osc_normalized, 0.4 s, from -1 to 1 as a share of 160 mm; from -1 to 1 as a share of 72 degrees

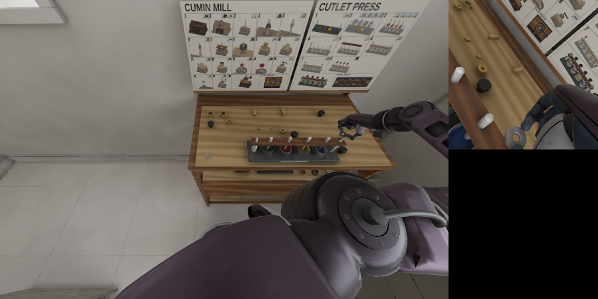R 198 -624 153, 1 1 -100, 99 -17 0, 11, tips 14 22 91, 15 52 92, 5 38 54, -8 35 48, -18 35 44. Base. Head -30 57. Camera 109 -39 612, 47 -27 -84, -50 -87 0

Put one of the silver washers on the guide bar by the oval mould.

[-0.047, -0.087, -0.107, 0.000, 0.000, 0.000, 1.00, 0.000, 0.000, 0.000, 0.000, 0.000, 0.000, 0.000, 0.000, 0.000, -0.003, 0.006, -0.002, 0.000, 0.000, 0.000, 0.000, 0.000, 0.000, 0.000, 0.000]
